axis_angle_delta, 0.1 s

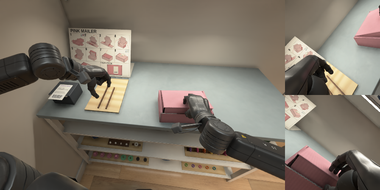R 483 -5 966, 49 18 -85, 80 31 52, 32, tips 15 23 124, 21 70 125, 4 71 125, -12 69 122, -28 67 109. L 368 334 1054, 8 -2 -100, -98 17 -8, 35, tips 15 -13 124, 15 -81 126, 7 -43 74, -10 -40 66, -22 -40 59. Base. Head 23 44. Camera 78 33 1411, 65 28 -71, 38 -92 -1

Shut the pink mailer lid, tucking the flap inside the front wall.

right position: -0.7 -0.3 -0.4; rotation: -0.32 0.95 0.00 6.1; gripper: 3.3; thumb: 0.0 0.0 -0.1; index: 0.1 0.0 0.0; middle: 0.0 0.0 0.0; ring: 0.0 0.0 0.0; little: 0.0 0.2 0.0
left position: 0.0 0.0 0.0; rotation: -0.95 0.22 0.21 0.1; gripper: 3.5; thumb: 0.0 0.0 0.0; index: 0.0 0.0 0.0; middle: 0.0 0.0 0.0; ring: 0.0 0.0 0.0; little: 0.0 0.0 -0.1
base: 0.0 0.0 0.0
